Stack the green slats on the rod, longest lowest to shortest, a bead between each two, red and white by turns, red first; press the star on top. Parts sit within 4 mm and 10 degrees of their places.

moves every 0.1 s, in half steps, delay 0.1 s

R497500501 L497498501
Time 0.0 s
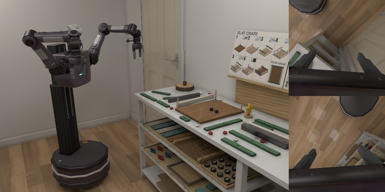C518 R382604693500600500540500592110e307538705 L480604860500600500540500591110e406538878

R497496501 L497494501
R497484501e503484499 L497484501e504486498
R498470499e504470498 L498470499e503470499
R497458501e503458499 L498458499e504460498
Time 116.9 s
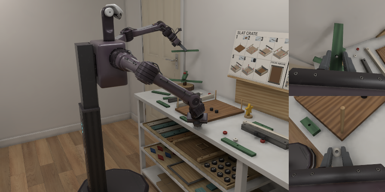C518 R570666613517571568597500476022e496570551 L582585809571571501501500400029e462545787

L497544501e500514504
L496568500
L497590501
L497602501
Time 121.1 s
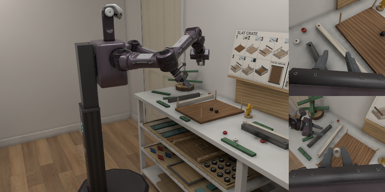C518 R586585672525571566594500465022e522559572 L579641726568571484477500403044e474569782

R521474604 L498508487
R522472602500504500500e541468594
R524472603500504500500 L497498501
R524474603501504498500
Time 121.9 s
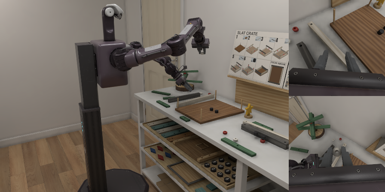C518 R597575716528571565591501460022e537547612 L580644721568571483476500403044e476571780

R504494514 L497498498
hold
R498498496
hold
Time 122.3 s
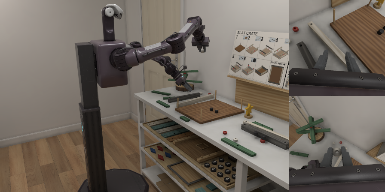C518 R598573722529570565591500458022e537546618 L580644721568571483476500403044e476571780

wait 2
R497500498
R495500497
hold
R497498498
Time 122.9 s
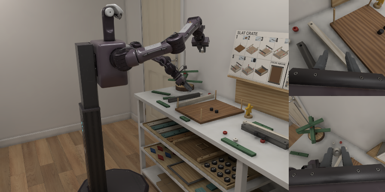C518 R598574721529570565591500459022e537546617 L580644721568571483476500403044e476571780

hold
hold
B501499497
B503497490
B506493480
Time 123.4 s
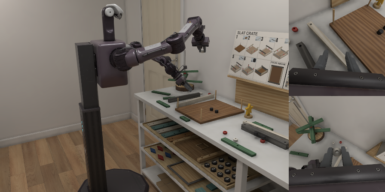C518 R598573720530571564591500458022e537546617 L580644720568571482475500403044e477571779

B509489468
B512485458
B514482449
B516479441
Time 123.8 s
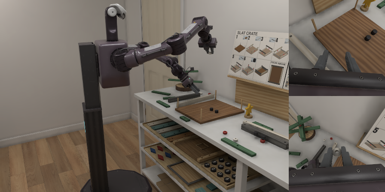C518 R609574698537571561586500448022e537546604 L591644700566571475465500406044e492571771

R495498497500500500500 B518477434
B519475429
B520474426
B521473424
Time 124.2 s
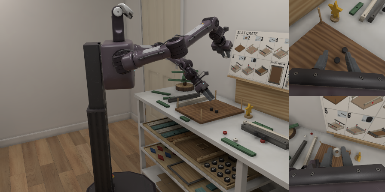C518 R623574653548571552573500432022e533546577 L606644659559571462446500416044e522571750

B521473422
B520473423
B520474426
B519475430
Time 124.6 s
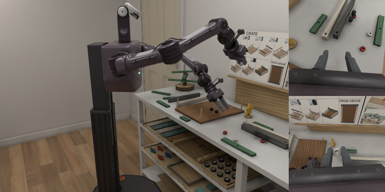C518 R627574599559571539555500417022e522546547 L612645609549571450428500430044e551571717

B518477436
B515480443
B513483451
L497498505498500499500 B511487460
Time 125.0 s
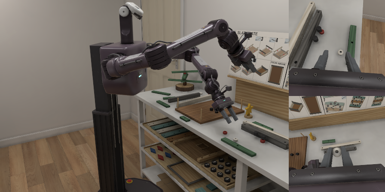C518 R621574555565571527538500408022e507546523 L607645568538571441416500445044e570571685

B509490471
B506494481
hold
hold
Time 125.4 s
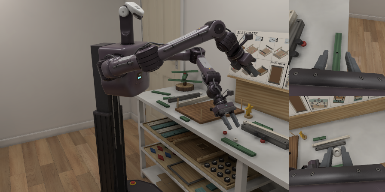C518 R616574537567571522531500405022e498546513 L603645551534571438412500452044e576571668

L500496504
hold
hold
hold
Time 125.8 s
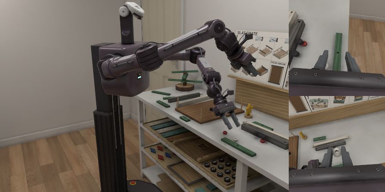C518 R616573539567571522531500405022e498546513 L604644553534571438412500452044e576571668

hold
hold
hold
L500508496
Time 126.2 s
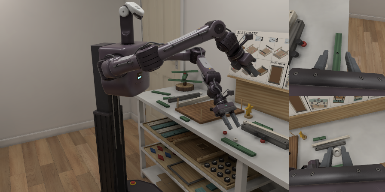C518 R616574538567571522531500405022e498546513 L604644552534571438412500452044e576571668

L502524488
L507544476
L511558469
L508564470500502500500
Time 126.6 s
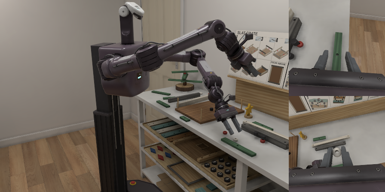C518 R616574539567571522531500405022e498546513 L605652548534571438412500452044e576574664

L507562476
L504548489
L501532498
L499514502
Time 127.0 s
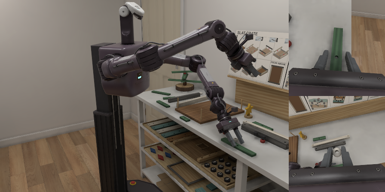C518 R616574538567571522531500405022e498546513 L607664543533571438412500453044e574581656

hold
hold
L499498502498500499460
L499498502500500500460
L499498502500500500460
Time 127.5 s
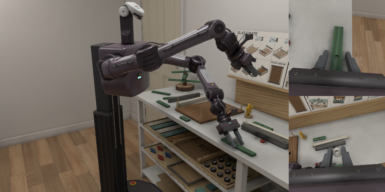C518 R616574538567571522531500405022e498546513 L607665543533570437412500453044e574583655

hold
hold
L496500502500500500470
hold
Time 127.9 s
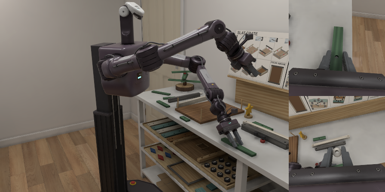C518 R616574538567571522531500405022e498546513 L607665543533570437412500453029e574583655

hold
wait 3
L499486502
L499470502
L501440503
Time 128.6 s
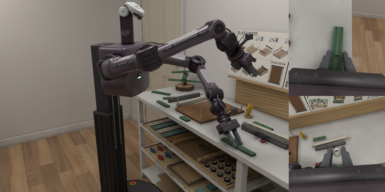C518 R616574538567571522531500405022e498546513 L606665544533571438412500453029e574582656

L500416509
L504404521
L508404534500498500500
L511404545e504450541
